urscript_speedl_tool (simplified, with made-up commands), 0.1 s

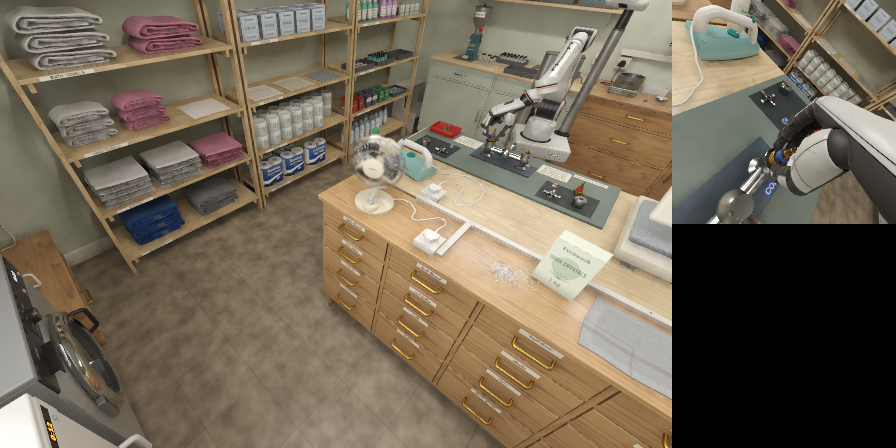R 810 679 1451, 0 100 -2, -90 0 44, 25, tips 21 43 176, 33 89 178, 9 89 178, -14 61 80, -31 59 73. Base. Camera 1662, 2 66 75, 100 -2 0

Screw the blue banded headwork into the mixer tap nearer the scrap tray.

speedl(in_tool([0.000, 0.000, 0.000, -0.02, 0.03, 1.89]), a=5)
rq_move(237)
set_thumb([0.000, 0.000, 0.000])
set_index([0.000, 0.000, 0.000])
set_middle([0.000, 0.000, 0.000])
set_ring([0.000, 0.000, 0.000])
set_little([0.000, 0.000, 0.000])
set_base([0.000, 0.000, 0.00])
